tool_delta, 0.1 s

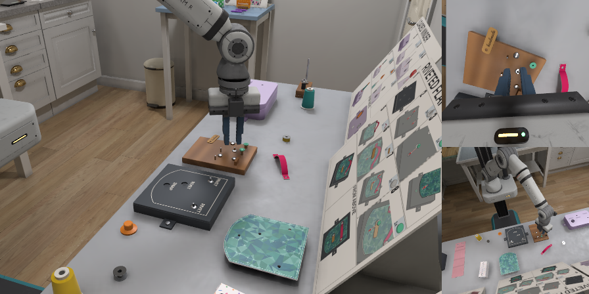R 35 426 794, 1 100 1, 99 -1 11, 17. Camera 472, 1 49 87, 100 -2 0

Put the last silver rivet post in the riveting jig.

R496505504500500500500
